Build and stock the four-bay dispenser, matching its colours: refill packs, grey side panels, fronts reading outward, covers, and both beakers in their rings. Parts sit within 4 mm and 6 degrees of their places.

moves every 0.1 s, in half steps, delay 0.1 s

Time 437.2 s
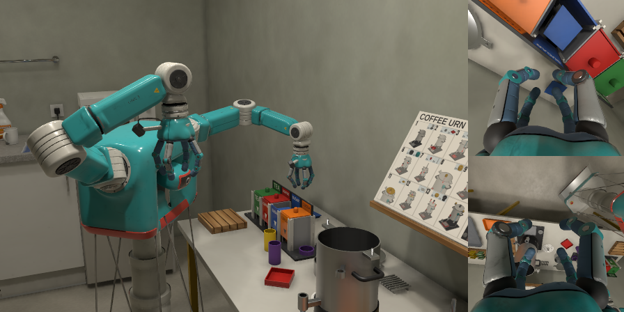C514 R461577527500600500530500595060t500463623i536500623m500536623r464500623e401557503 L560648715501600501404501473032t500523623i522500623m500478623r477500623e505581760

L519522566500462500500
L518524564500462500500
L518526562500462500500
L520528562500464500500
L520530562500464498500
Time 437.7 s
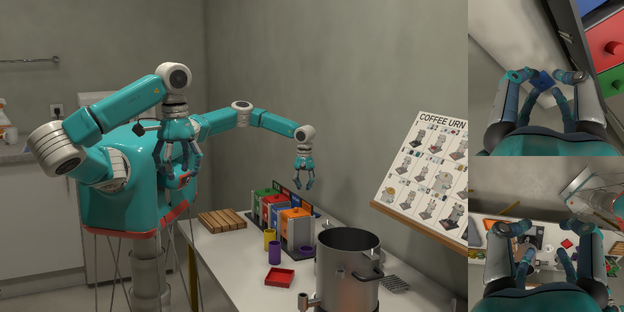C514 R461577526500600500530500595060t500463623i536500623m500536623r464500623e401557503 L566655732500600501419500441032t500523623i522500623m500478623r477500623e503584763

L518532560500462498500
L518532560500462500500
L518536558498464500500
L517538556498462498500
L517542554500462498500
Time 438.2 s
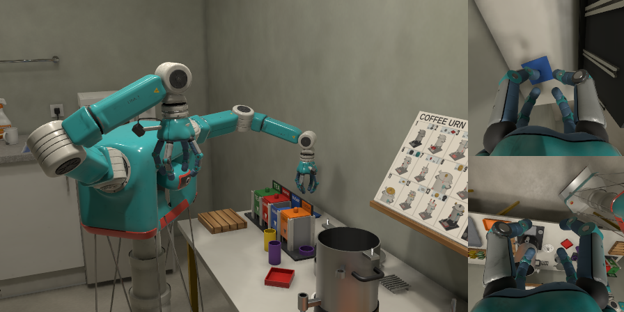C514 R462577527500600500530500595060t500463623i536500623m500536623r464500623e401557503 L571666749500600500448500415032t500523623i522500623m500478623r477500623e504589763

L514544549500464500500
L511544537500468500500
L507542525500472500500
L504526512500484500500
hold
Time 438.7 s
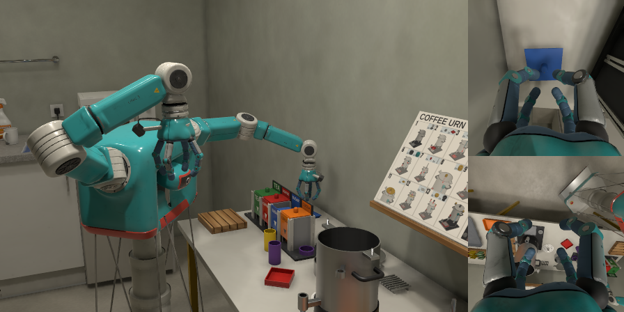C514 R462577527500600500530500595060t500463623i536500623m500536623r464500623e401557503 L574676757500600499468499405032t500523623i522500623m500478623r477500623e506596760

hold
hold
hold
L500518502
L502540504
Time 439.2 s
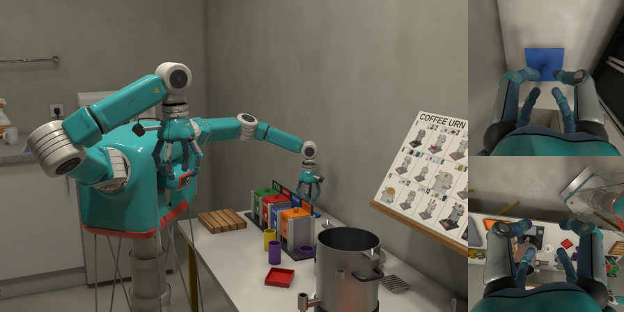C514 R461577526500600500530500595060t500463623i536500623m500536623r464500623e401557503 L574677757500600500468500405032t500523623i522500623m500478623r477500623e507597759

L502554504
L500554502t500496500i496500500m500504500r504500500
L498544500t500495500m500505500r505500500
L498530500t500495500i496500500m500505500r505500500
L500514500t500495500i495500500m500505500r505500500
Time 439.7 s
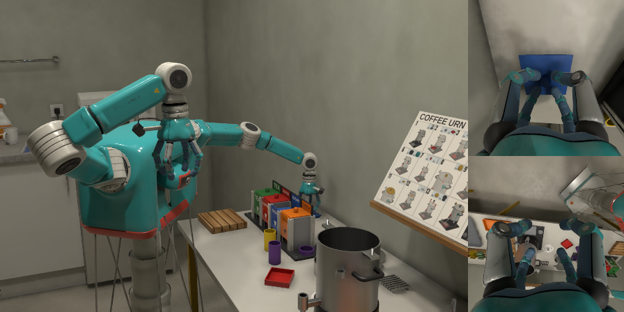C514 R462577527500600500530500595060t500463623i536500623m500536623r464500623e401557503 L574691757500600500468499405022t500518623i519500623m500482623r482500623e509606755

Lt500495500m500505500r505500500
Lt500495500i495500500m500505500r505500500
Lt500495500i495500500m500506500r506500500
Lt500499500i495500500m500500499r500500499
Lt500498499i499500499m500503498r503500498
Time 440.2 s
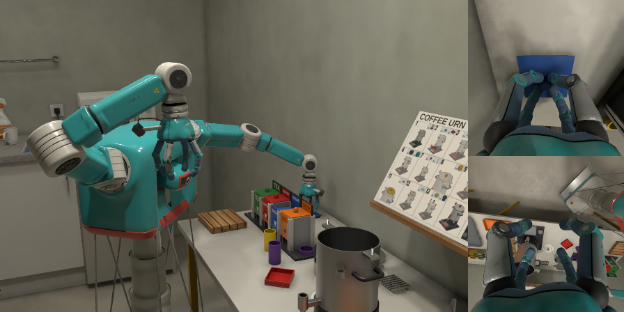C514 R461577526500600500530500595060t500463623i536500623m500536623r464500623e401557503 L574691757500600500468499405016t500514624i514500624m500485624r485500624e509606755

L500496500t500490494i488500493m500515492r515500492
L498480500t500482489i478500485m500526484r526500484e497482506
L498460500500502498500t500484490m500525485r524500485e496466515
L498442498500512498500i480500488
L495432495500526498500t500485492
